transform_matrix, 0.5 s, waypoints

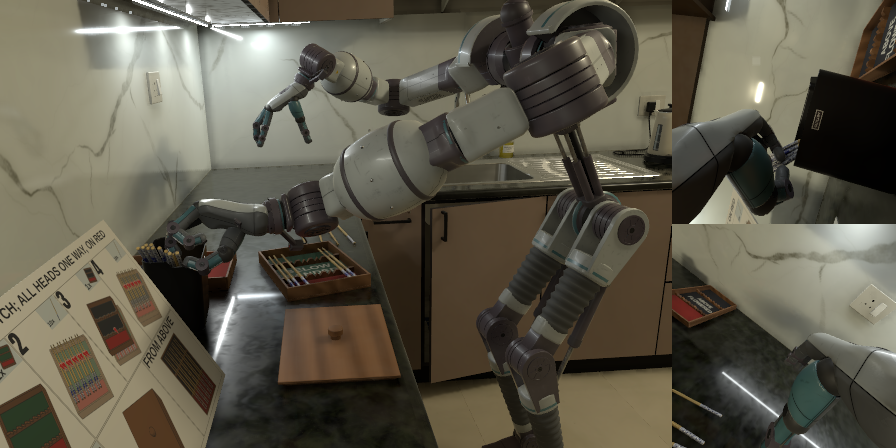R 677 -332 1066, 0 0 -100, 100 0 0, 119, tips 21 -14 152, 30 130 154, 6 130 154. L 932 414 967, 73 45 -51, -68 48 -55, 0, tips 24 -43 133, 27 -74 136, 9 -54 93. Base. Camera 814 1361 1284, -16 -95 -28, -98 18 -4
right matrix: -0.001 1.000 0.000 0.677 1.000 0.001 -0.002 -0.332 -0.002 0.000 -1.000 1.066; gripper: 0.119; thumb: 0.021 -0.014 0.152; index: 0.030 0.130 0.154; middle: 0.006 0.130 0.154
left matrix: 0.001 -0.685 0.729 0.932 -0.750 0.482 0.454 0.414 -0.662 -0.547 -0.513 0.967; gripper: 0.000; thumb: 0.024 -0.043 0.133; index: 0.027 -0.074 0.136; middle: 0.009 -0.054 0.093
base: 0.000 0.000 0.000

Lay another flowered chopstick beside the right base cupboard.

right matrix: 0.000 1.000 0.000 0.677 1.000 0.000 0.000 -0.331 0.000 0.000 -1.000 1.067; middle: 0.006 0.130 0.155
left matrix: 0.001 -0.684 0.730 0.933 -0.750 0.482 0.453 0.415 -0.662 -0.548 -0.512 0.966; thumb: 0.024 -0.048 0.133; index: 0.027 -0.069 0.136; middle: 0.009 -0.055 0.093
